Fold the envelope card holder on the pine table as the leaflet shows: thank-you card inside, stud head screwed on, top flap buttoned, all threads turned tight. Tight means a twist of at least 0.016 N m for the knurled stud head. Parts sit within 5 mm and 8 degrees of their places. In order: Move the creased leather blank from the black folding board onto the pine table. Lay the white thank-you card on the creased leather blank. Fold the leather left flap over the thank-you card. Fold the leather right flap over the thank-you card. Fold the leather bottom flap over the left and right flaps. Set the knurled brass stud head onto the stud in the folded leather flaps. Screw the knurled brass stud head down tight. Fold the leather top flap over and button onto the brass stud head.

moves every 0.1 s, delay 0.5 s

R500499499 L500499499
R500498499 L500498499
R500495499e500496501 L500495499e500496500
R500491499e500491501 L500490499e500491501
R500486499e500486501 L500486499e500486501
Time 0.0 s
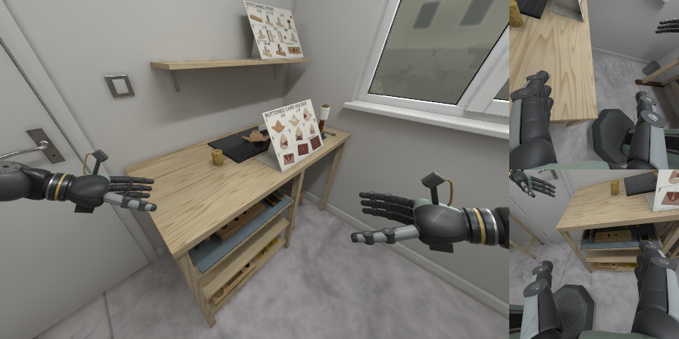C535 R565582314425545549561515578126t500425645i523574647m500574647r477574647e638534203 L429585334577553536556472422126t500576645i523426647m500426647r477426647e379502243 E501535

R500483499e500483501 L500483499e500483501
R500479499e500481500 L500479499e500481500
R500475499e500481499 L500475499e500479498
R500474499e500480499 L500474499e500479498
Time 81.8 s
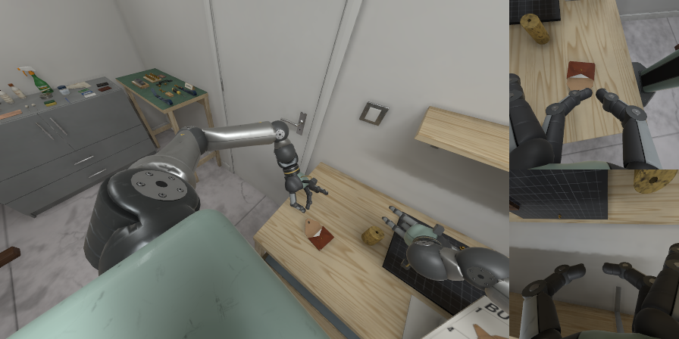C548 R639638302570553547436516576022t500479629i523603629m500519630r477603629e626576200 L550649334537578449419500442005t500512645i523398629m500490646r477397629e451587355 E548547

B493474567
B493472572
B493470576
B493470578
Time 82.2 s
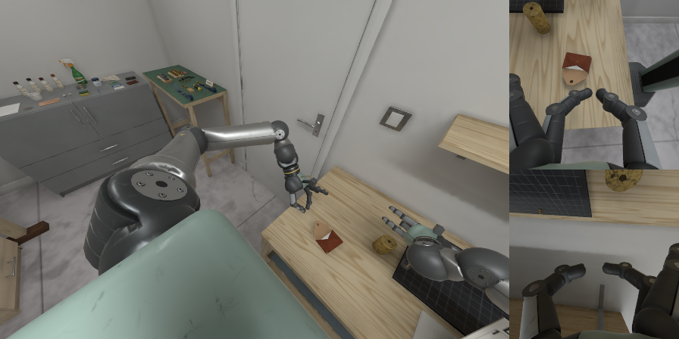C548 R639638302570553548436516576022t500479629i523603629m500519630r477603629e626576198 L550649334537578449419501442005t500512645i523398629m500490646r477397629e454587357 E548547

B493470579
B493470577
B493470576
B493472574
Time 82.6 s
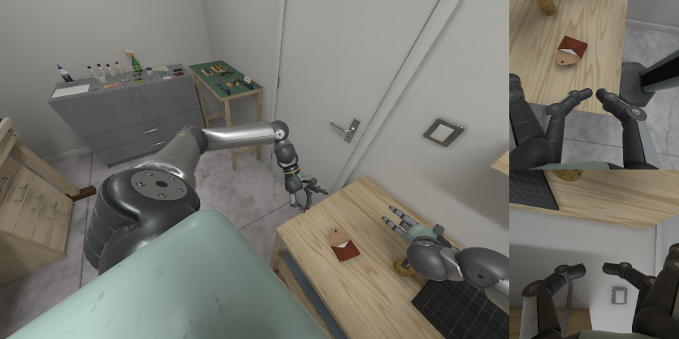C548 R639638303570553548436516576022t500479629i523603629m500519630r477603629e625576198 L550649334537578449419501442005t500512645i523398629m500490646r477397629e455587358 E548547

B493474568
B494476561
B495479554
R500500499 B495483546
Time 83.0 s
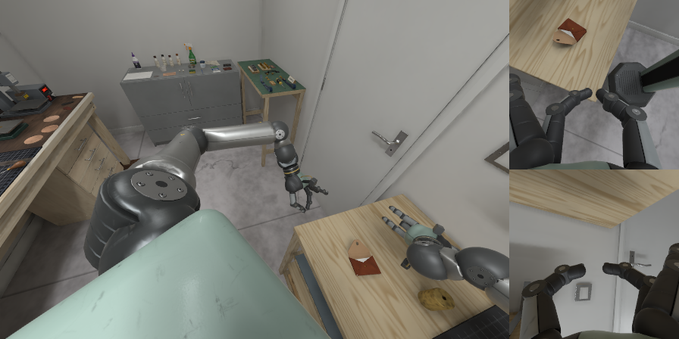C548 R639638303570553547437516576022t500479629i523603629m500519630r477603629e627576200 L550649334537578449419500442005t500512645i523398629m500490646r477397629e452587355 E548547

B496487536
B497490527
B498494516
hold
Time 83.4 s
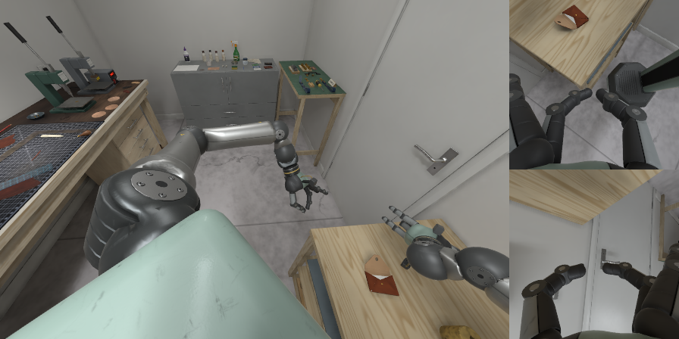C548 R639638303570553547437516576022t500479629i523603629m500519630r477603629e626576199 L550649334537578449419501442005t500512645i523398629m500490646r477397629e454587358 E548547

hold
hold
hold
hold
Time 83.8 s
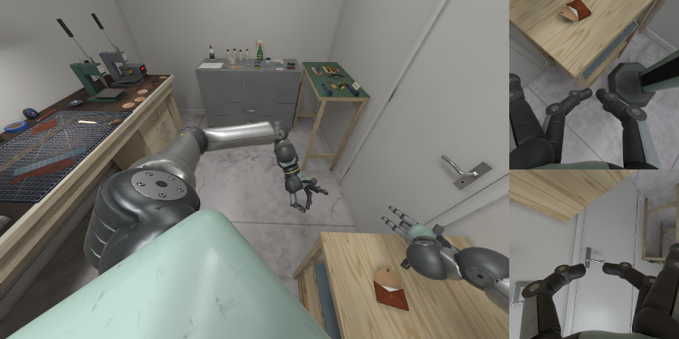C548 R639638303570553547437516576022t500479629i523603629m500519630r477603629e626576200 L550649334537578449419501442005t500512645i523398629m500490646r477397629e452587356 E548547

hold
E493500
E473500
E444500
